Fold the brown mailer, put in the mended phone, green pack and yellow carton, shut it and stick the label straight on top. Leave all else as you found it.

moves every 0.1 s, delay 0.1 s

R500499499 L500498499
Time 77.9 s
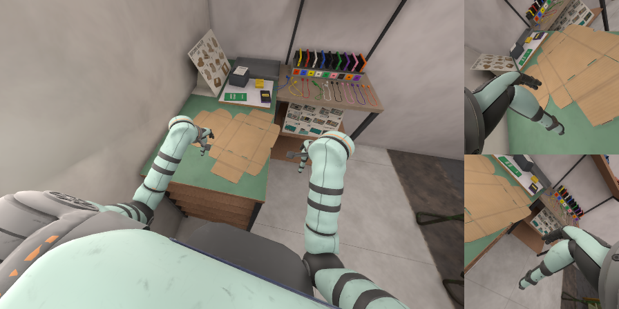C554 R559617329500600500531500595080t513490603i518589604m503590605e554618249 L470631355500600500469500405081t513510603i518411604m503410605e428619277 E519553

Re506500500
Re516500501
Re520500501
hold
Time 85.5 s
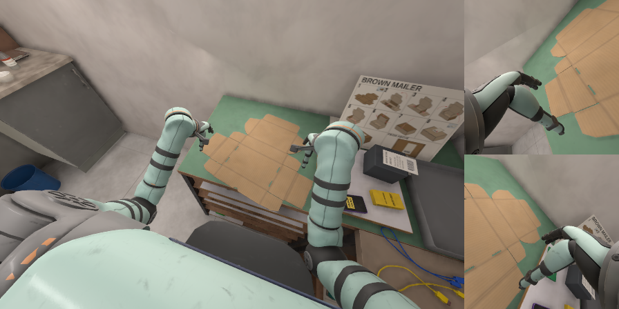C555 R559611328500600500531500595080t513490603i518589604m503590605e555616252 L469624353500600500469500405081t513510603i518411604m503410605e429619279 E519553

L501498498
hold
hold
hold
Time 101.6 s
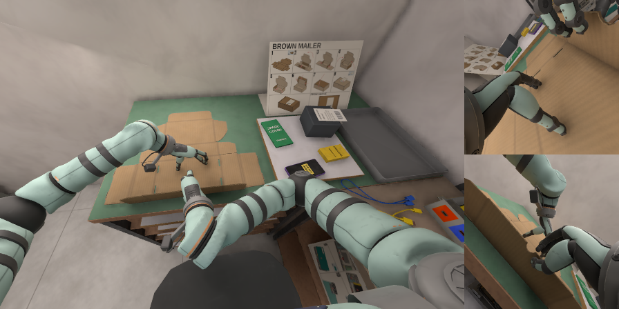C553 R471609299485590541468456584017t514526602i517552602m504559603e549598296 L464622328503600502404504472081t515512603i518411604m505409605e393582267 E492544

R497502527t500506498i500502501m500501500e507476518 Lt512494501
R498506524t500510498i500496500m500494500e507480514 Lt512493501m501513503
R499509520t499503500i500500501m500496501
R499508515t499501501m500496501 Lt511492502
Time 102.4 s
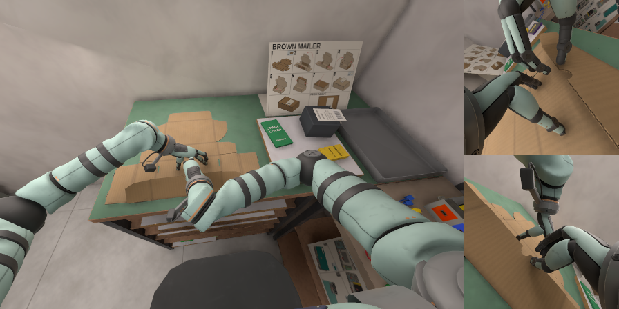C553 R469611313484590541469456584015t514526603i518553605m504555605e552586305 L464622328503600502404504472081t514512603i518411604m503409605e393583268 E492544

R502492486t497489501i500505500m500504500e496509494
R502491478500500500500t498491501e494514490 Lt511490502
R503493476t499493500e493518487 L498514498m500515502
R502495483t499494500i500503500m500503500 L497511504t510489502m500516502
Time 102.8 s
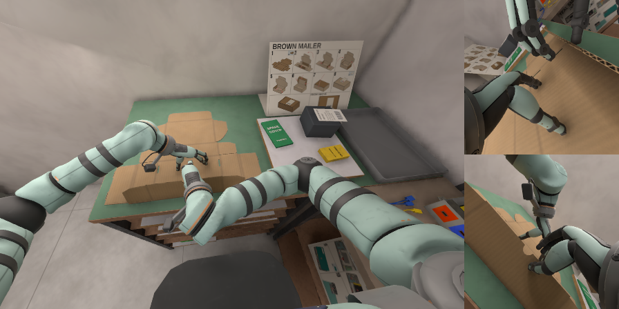C553 R470608306484590541468456584030t512516605i518559605m504559605e551590302 L464622328503600502404504472081t515512603i518411604m504409605e393583267 E492544

R500497493t500495499i500503500m500503500 L496509512
R499496503t500495499i500505500m500505500 L495509524t506489502
R499492510t501497499i500504500 L495509531t500490502
R499489513t501497500i500505500m500505500 L495510531t497493502m496510503
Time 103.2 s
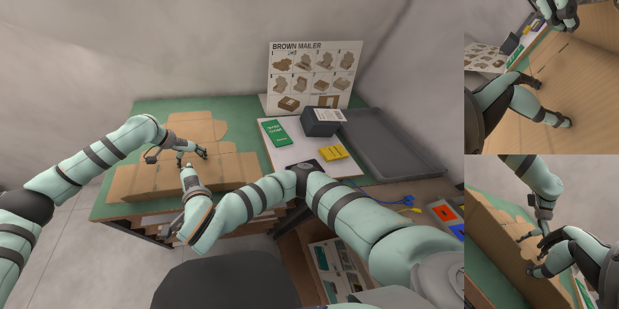C553 R470606304485590541468456584042t512508604i518563605m504563605e549593300 L463622335504600501404504472081t528509603i518411604m507417605e396582271 E492544

R499489512t501500500 L495510526t495495501m496506503
R499494507t501503500 L496510515t489497501m496504503
Lt491499500m495503502
Lt489499500m496501502
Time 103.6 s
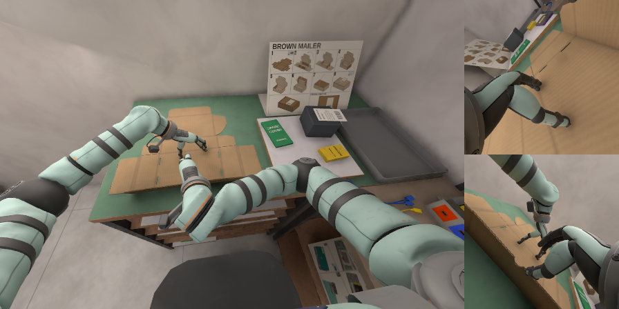C553 R469602307485590541469456584046t512508604i518567605m504567605e549590302 L462622343504600500404504472081t526508603i518411604m507418606e401580276 E492544

Lt487498499m496500501
Lt488497500m495498501
Lt491498500m495497501
R501500502 Lt495498500m494496501
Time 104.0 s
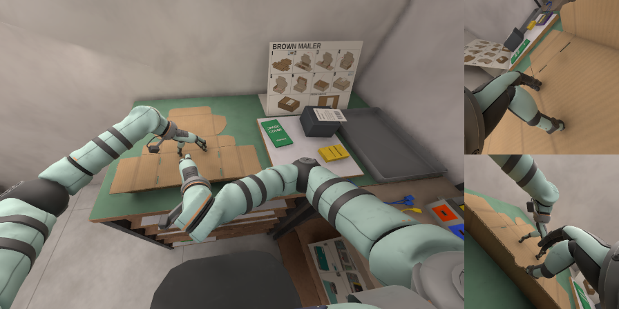C553 R469602308485590541469456584044t513510604i518567605m504567605e549590302 L462622343504600501404504472081t516507602i518411604m505417606e401581277 E492544

R501501503 Lt497498500m494495501
Lt500499500m494495500
Lt499499500m494494500
Lm495495500
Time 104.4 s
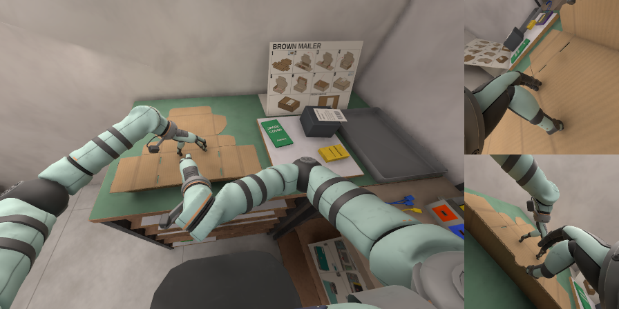C553 R470603308485590541468456584044t513510604i518567605m504567605e550590302 L462622343503600501404504471081t515507602i518411604m502413606e402580276 E492544

Lm496495500
hold
Lm498496500
hold
hold
Lt497499500
Lm500498500
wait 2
Lm501498501
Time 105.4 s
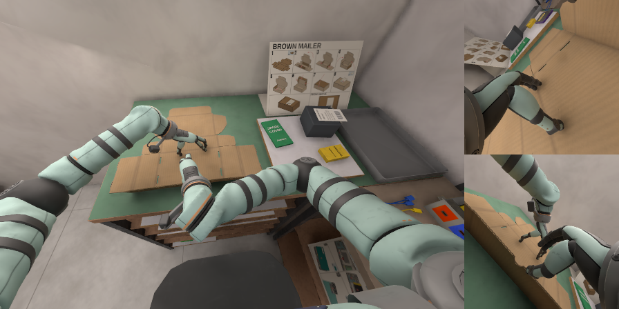C553 R470603308485590541469456584044t513510604i518567605m504567605e550590302 L462622343503600501404503471081t515507602i518411604m501410605e402580276 E492544

Lt496499501
Lm502498501
Lm502498500
Lm503498500
Lt495499500m503498500
Lm503498500
Lm504498500
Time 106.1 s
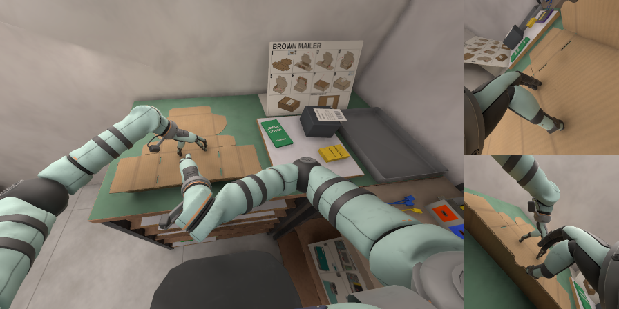C553 R469603308485590541469456584044t513510604i518567605m504567605e550590302 L462622343502600501405502470081t515507603i518411604m502410605e401580276 E492544

Lt494499500
hold
Lt494498500m503500501
hold
R503500499499499500500 Lt493498500m503501501
R511500497497497499500e513495504
R522502497494495497500e525491507 Lm503502501
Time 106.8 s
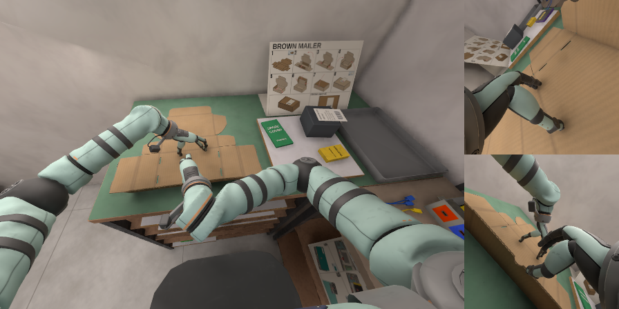C553 R470603307484590541468456584044t513510604i518567605m504567605e550590302 L462622343502600500405502470081t515506603i518411604m503408605e402580277 E492544

R533506499492492496500e542484510
R540511501490489495500e554477510 Lt492498499
R540514505489489495500e558473505 Lm503503502
R538515508490491495500e556473499
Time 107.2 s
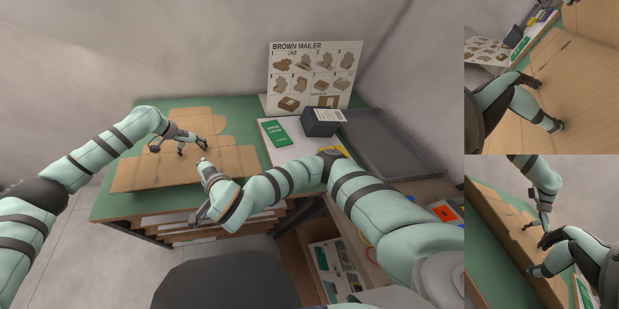C553 R483606306485595529456468584044t513510604i518567605m504567605e567583306 L462622343502600501405502470081t515507603i518411604m503409605e401580276 E492544

R538517511492493495500
R535517514493494496500 Lt493498500m502504501
R522508518 Lt493498500m502504501
R509500520499497500500
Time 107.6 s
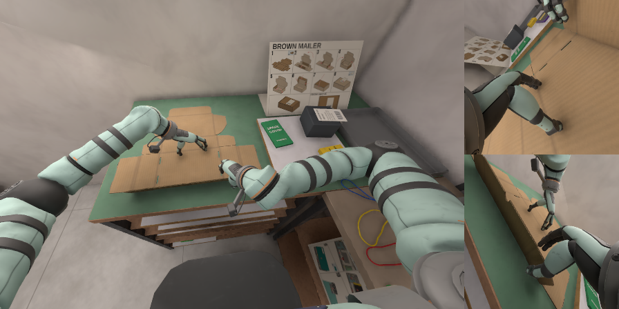C553 R499614311490598515444481581044t513510604i518567605m504567605e590573303 L462622343503600501405503470081t513507602i518411604m504409605e401580276 E492544

R500496521500494500500
R495494521500491499500
R489494521500488500500 Lt496498500m502504501
R483495521500487500500
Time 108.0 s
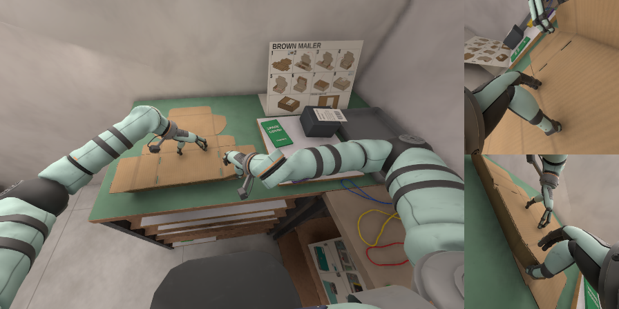C553 R501613318489598514438482577045t513510604i518567605m504567605e594567303 L462622343502600501405502470081t511506602i518411604m504410605e401580276 E492544

R477496519500487500500t499502501 Lt499499501
R472499515500486500500t499503501 Lm502504502
R469502509500486501500e477495512 Lt500499501
R469505501500486501500t499504500 Lt501499500
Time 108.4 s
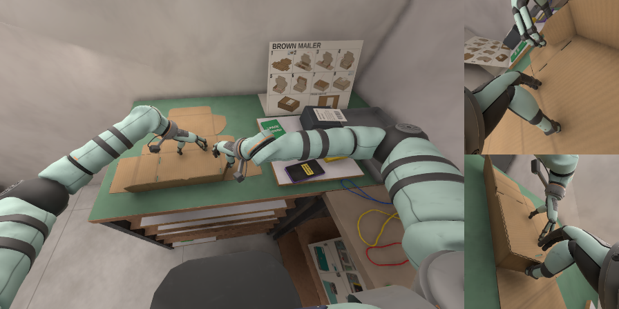C553 R491612327487599511423483561046t513509605i518567605m504567605e588563307 L462622343502600501405502470081t510506602i518411604m504410605e401580276 E492544

R470506493500487500500t499504500 Lt502499500
R474507487500487500500
R480506483500488500500 Lt502499501
R485505481500490500500t501503499 Lt503500501
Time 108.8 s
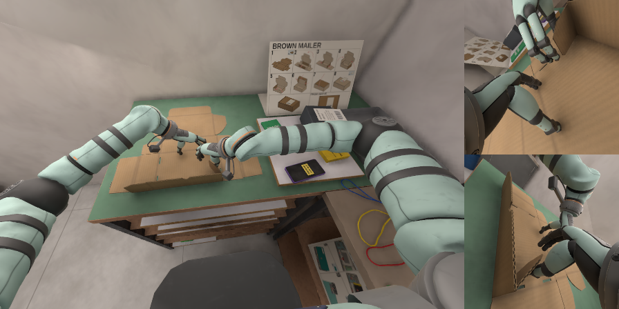C553 R478614324485599508412483544043t511511605i518567605m504567605e579563310 L462622343502600501404503471081t510506602i518411604m504410605e401580276 E492544

R490503483500492501500t502502499
R494502486500494501500 Lt504500500m501504501
Rt502500500
R501499501500502500500 Lt505500500
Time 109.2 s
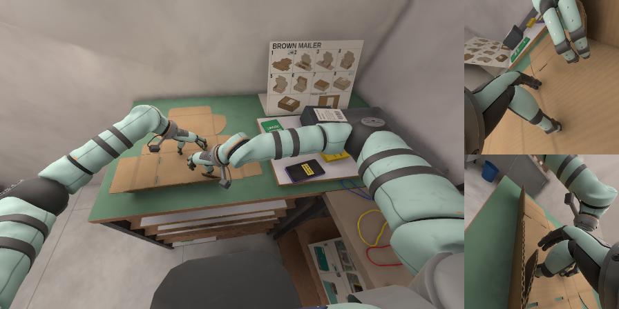C553 R474616317483598506407482532042t512513604i518567605m504567605e575564311 L462622343502600501404502471081t511506603i518411604m504410605e401580276 E492544

R508495512500507500500t502499500
R515491520500511500500 Lt506500501
R523489520499514500500
R529488514500516500500t500498500 Lt507500501
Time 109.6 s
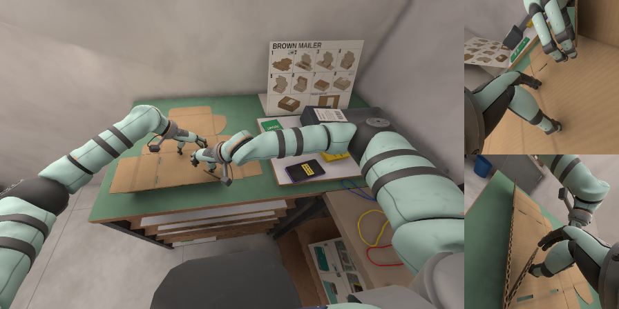C553 R477614322484598507410482540042t513513604i518567605m504567605e578563310 L462622343502600501404502471081t511506603i518411604m504410605e401580276 E492544

R532487505500516500500 Lt507500500m500504502
R529487497500513499500t499499500
R520483490500507499500 Lt508500500m500503502
R511479487
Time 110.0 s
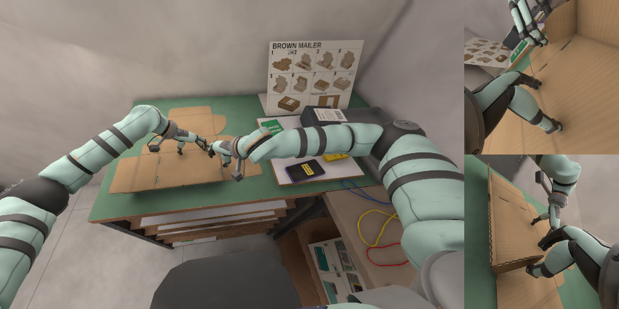C553 R490609325486598510421482559043t513511604i518567605m504567605e589561307 L462622343502600501404502471081t512507603i518411604m504410605e401580276 E492544

R503476486e503481501
R499478488 Lt508500500
R498487494 Lm500504501
hold
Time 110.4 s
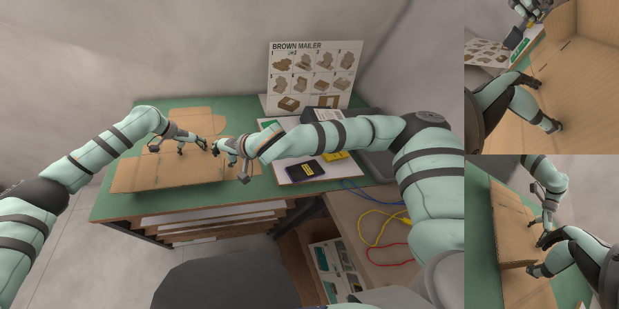C553 R493600319486598511423482561043t513511604i518567605m504567605e592555306 L462622343503600501404503472081t512506603i518411604m504410606e401580276 E492544

hold
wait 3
R499498499 Lt507500500
hold
R499499499
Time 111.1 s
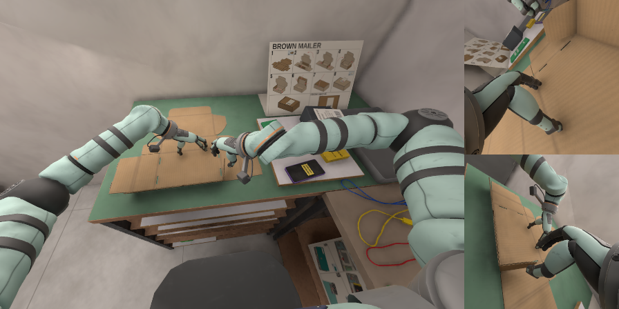C553 R493599319486598511422483561043t513511604i518567605m504567605e591554307 L462622343502600501404502472081t512507603i518411604m504410605e401580276 E492544

R499499499
hold
R499499500
hold
hold
Lt506500500
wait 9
Lm500504501
hold
hold
hold
Lt506499501
hold
hold
Lm500504502
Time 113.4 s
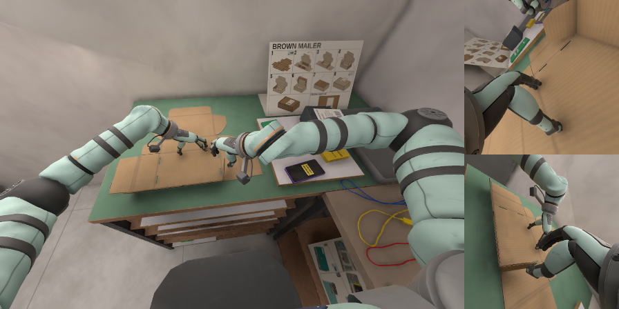C553 R493599319486598511422483561043t513511604i518567605m504567605e591554307 L462622343502600501404502472081t512507602i518411604m503410605e401580276 E492544

Lt505499500
hold
hold
hold
L494500498499497500500
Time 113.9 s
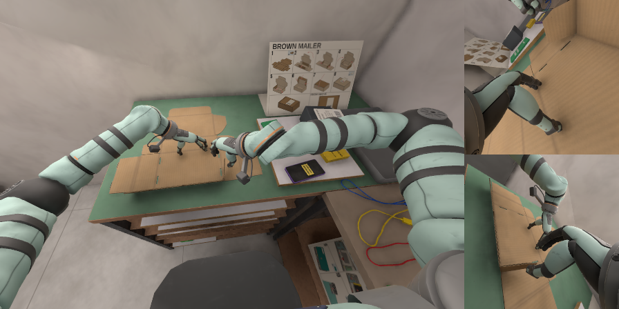C553 R493599319486598511422483561043t513511604i518567605m504567605e591554307 L462622343502600501404503472081t512506602i518411604m503410605e401580276 E492544

R498500501 L490488496500495499500
R490501503500497499500 L487472490501492498500t501501501
R480502505499494498500 L484461481501490498500t497494503i500502501m500502499
R469505509498490497500 L483463471501489497500t497485502i500508501m500505499
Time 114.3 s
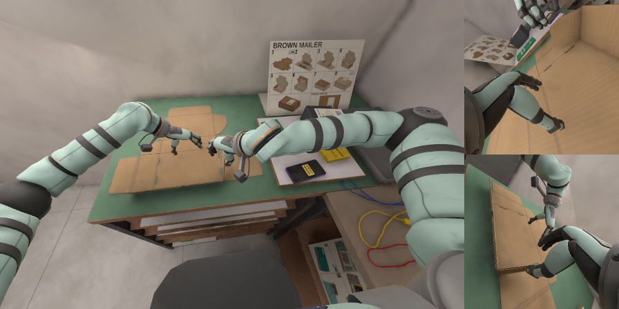C553 R490600319487599510420484558043t513511604i518567605m504567605e590554306 L458614339504600502407504463081t516507603i518411604m503414607e396577272 E492544

R460508514498486496500 L485468463501490496500t498485501i500511501m500509499
R457510516498485496500 L484472460501490497500i500512500m500511499
R457510516498485496500 L483476460501490497500t499499500i500511500m500511500
R460513515498486496500 L481485458501490497500t499498500i500510500m500505500e472489458
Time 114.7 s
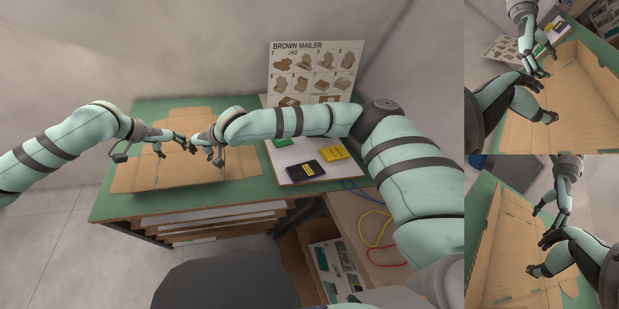C553 R473604325492600504409491541043t513511604i518567605m504567605e574554312 L451601325507600506415510449054t513491605i518425605m503425605e381570259 E492544

R464516514499487497500 L477493456501490497500t500497500i500504500m500505500
R469523512499489497500 L474499456501490497500t500498500i500503500m500504500
R476530510499491498500 L474503457501490497500t500502500i500501500m500501500
R486530506500495499500 L477511462500491497500t500495499i500506499m500502499
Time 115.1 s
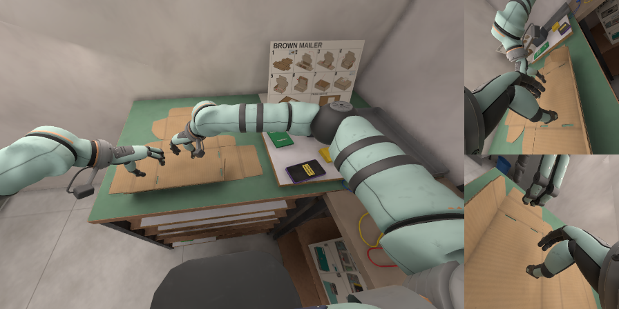C553 R458613331498600500403498524043t513511604i518567605m504567605e555556314 L441599306511599510424515436046t513490605i518431606m503431605e370563237 E492544

R495524503501498500500 L481519469500493498500t500499500i500501500m500501500
R500516501 L488532482t500496500i500502500m500503500
R501509500 L493540494500499500500t500501500i500498500m500501500
R501505499 L493526506
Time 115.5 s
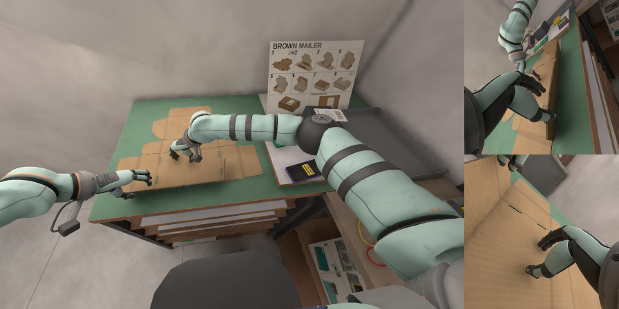C553 R455622333498600500402498521044t513511604i518567605m504567605e549564312 L434610296513598512430518431041t513488605i518434605m504433605e366557220 E492544

Rt500500501 L491507515500501500500m500499500
L493496519500504500500
R502505500 L497492520500506501500
L502491522500508501500
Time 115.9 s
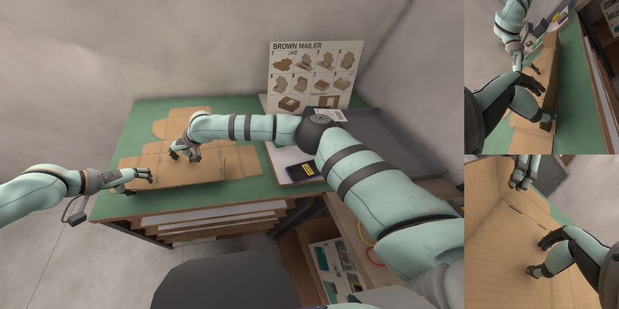C553 R455622333499600500402499521044t512510604i518567605m504567605e548564312 L431613302513598512428518433044t513489605i518433605m504433605e367563222 E492544

L507492524500509500500
Rt501501500 L514494524500509500500
L520497523500509500500
L525500518500509500500t499498500
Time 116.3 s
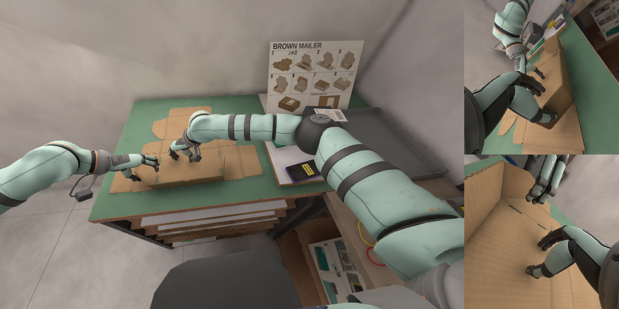C553 R455622333499600500402499521044t512510604i518567605m504567605e548564312 L433611311514598510420517442045t513490605i518433605m504432605e370568233 E492544

Rt502501501 L528503512500509500500
L529506504500509500500
L528507497500509500500t499497499
L525506491501508500500
